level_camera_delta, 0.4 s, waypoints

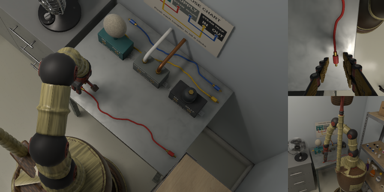R -207 1803 595, -10 99 7, -61 -1 -79, 40. Camera 2681, 4 96 29, 100 -5 0

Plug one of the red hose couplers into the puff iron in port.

R499530501500498500500
